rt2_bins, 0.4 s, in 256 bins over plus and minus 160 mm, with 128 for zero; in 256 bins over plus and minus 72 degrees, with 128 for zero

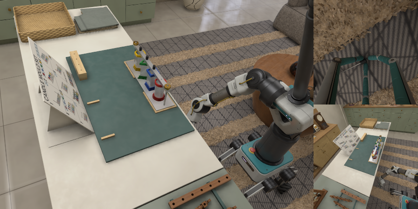R 452 -207 18, 0 0 -100, 51 -86 0, 18, tips 0 -15 199, 13 8 199, -14 8 199. Base. Camera 1132 362 1664, -37 -58 -73, -89 44 10

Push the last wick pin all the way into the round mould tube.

0 128 128 128 128 128 128 236 128 127 128 125 126 128 126 128 128 128 128 128
